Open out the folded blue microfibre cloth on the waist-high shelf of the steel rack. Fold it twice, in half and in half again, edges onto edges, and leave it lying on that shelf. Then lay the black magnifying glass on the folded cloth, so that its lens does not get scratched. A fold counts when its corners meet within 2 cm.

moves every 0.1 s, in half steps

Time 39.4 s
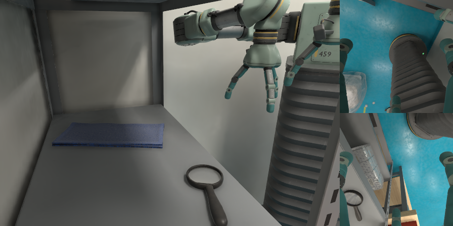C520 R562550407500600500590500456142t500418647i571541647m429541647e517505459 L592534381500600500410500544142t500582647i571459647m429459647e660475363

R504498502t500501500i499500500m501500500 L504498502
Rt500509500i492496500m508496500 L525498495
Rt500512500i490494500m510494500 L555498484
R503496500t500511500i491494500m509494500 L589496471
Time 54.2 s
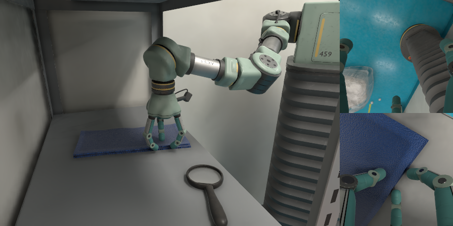C520 R496579396500600506519506402040t500472647i524514647m475514647e563532412 L641533365500600500410500544142t500582647i571459647m429459647e711475354

hold
Rt500504500i496498500m504498500
Rt500505500i496497500m505498500
R501498504t500505500i495497500m505497500
Rt500505500i495497500m505497500
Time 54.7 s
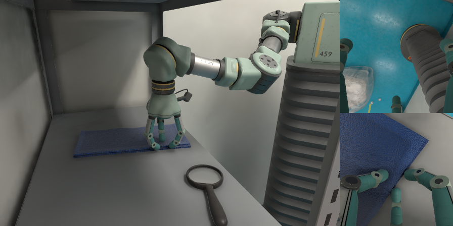C520 R496579396500600506519506402030t500477647i520511647m480512647e563533412 L641533365500600500410500544142t500582647i571459647m429459647e711475354

Rt500505500i495497500m505497500
Rt500505500i495497500m505497500
Rt500505500i495497500m505497500
Rt500505500i495497500m505497500
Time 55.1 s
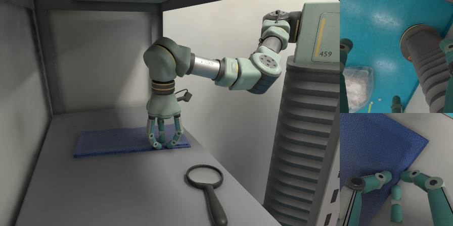C520 R496579397500600506519506402017t500483647i514508647m486508647e563533412 L641533365500600500410500544142t500582647i571459647m429459647e711475354

Rt500505500i495497500m505497500
Rt500505500i495497500m505497500
Rt500505500i495497500m506497500
Rt500505500i494497499m506497499
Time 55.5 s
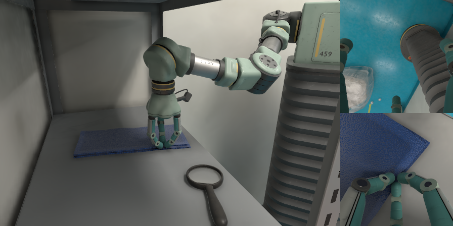C520 R496579397500600506519506402005t500489647i509505647m491505648e563533412 L641533365500600500410500544142t500582647i571459647m429459647e711475354

Rt500506500i494497499m506497499
Rt500506499i494497499m506496499
Rt500506499i495497499m506496499
Rt500506499i494496499m506496499
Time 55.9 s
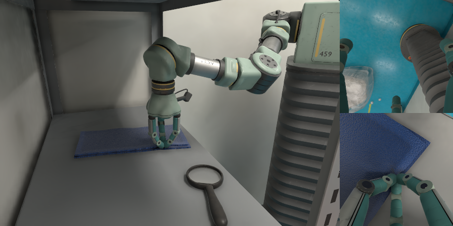C520 R496579397500600506519506402000t500493648i506503648m494503649e563533412 L641533365500600500410500544142t500582647i571459647m429459647e711475354

R501498502t500507499
Rt500504498i494496497m507496497
Rt500509495i488493493m513493493
Rt500513493i484491490m517490489
Ri484490490m517490489
Rt500513494
hold
Rt500513493
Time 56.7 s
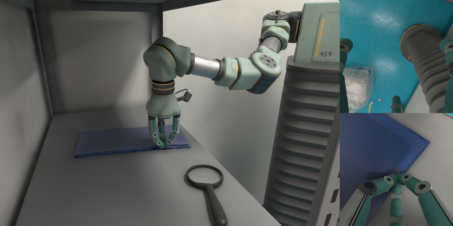C520 R496579396500600506519506402000t500494648i505504649m495503649e563533412 L641533365500600500410500544142t500582647i571459647m429459647e711475354

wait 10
R503494503
R502476511
R498456520
R497440527
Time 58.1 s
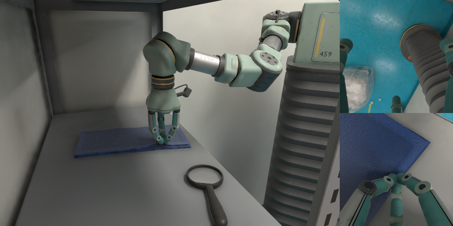C520 R496575398500600506519506402000t500494648i506504649m494503649e563531412 L641533364500600500410500544142t500582647i571459647m429459647e711475354

R498440525i483490489
R500458518
hold
hold
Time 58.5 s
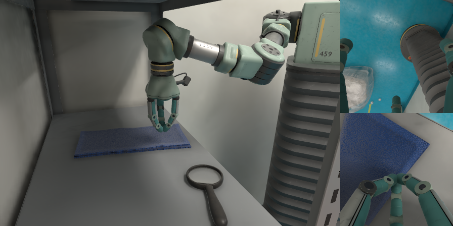C520 R495568401500600506519506402000t500494648i506504649m494503649e563525410 L641533365500600500410500544142t500582647i571459647m429459647e711475354

hold
Rt500502498i498498497m502499497
hold
R500496503t500502498i498498497
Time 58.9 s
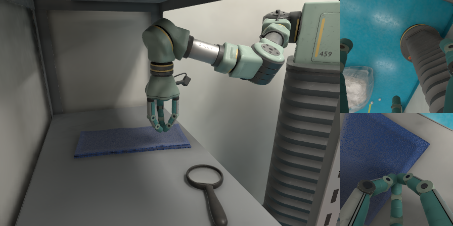C520 R495568401500600506519506402000t500493648i507505648m493504649e563525410 L641533365500600500410500544142t500582647i571459647m429459647e711475354

Rt500504498i495497497m505497497
R500496503t500505498i493496496m507496496
Rt500506498i492495496m508495496
Rt500505498i493495496m507496496
Rt500504498i494496497
Ri495496497m506496497
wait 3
R503510492t500502498i496497497m504497497
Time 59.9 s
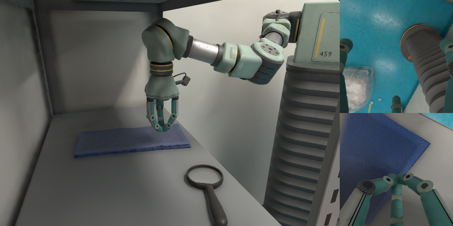C520 R495568401500600506519506402000t500494647i506505648m493505649e563525410 L641533365500600500410500544142t500582647i571459647m429459647e711475354

R506522482t500492499i505502498m496502498
R508532475t500482500i515508499m486508499
R508530475t500478500i518511499m482511499
R507520484t500485500i514508500
